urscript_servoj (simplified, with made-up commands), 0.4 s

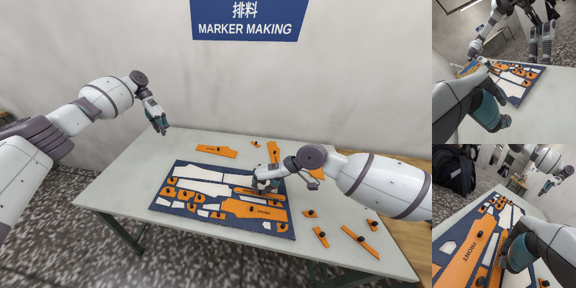R joints 90 53 -78 110 95 -53 -38, 621 -96 48, 0 5 -100, 8 100 5, 1, tips 22 41 153, 25 71 155, 9 55 81. L joints 103 46 -67 53 115 -107 -103, 786 424 175, -4 -6 -100, 43 90 -7, 13, tips 21 -35 154, 23 -81 155, 9 -54 92. Torso joints 438. Base. Camera 220 17 604, 76 15 -63, 20 -98 0
right: servoj([1.5783, 0.9198, -1.3634, 1.9180, 1.6646, -0.9182, -0.6658])
right: rq_move(252)
right: set_thumb([0.022, 0.041, 0.153])
right: set_index([0.025, 0.071, 0.155])
right: set_middle([0.009, 0.055, 0.081])
left: servoj([1.7984, 0.8060, -1.1729, 0.9292, 2.0016, -1.8646, -1.7996])
left: rq_move(228)
left: set_thumb([0.021, -0.035, 0.154])
left: set_index([0.023, -0.081, 0.155])
left: set_middle([0.009, -0.054, 0.092])
set_torso([0.438])
set_base([0.000, 0.000, 0.0000])

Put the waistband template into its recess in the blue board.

right: servoj([1.5681, 0.9160, -1.3648, 1.9097, 1.6637, -0.9146, -0.6799])
right: rq_move(255)
right: set_thumb([0.023, 0.048, 0.152])
right: set_index([0.025, 0.065, 0.153])
left: set_middle([0.008, -0.054, 0.092])
set_base([0.000, 0.000, 0.0002])
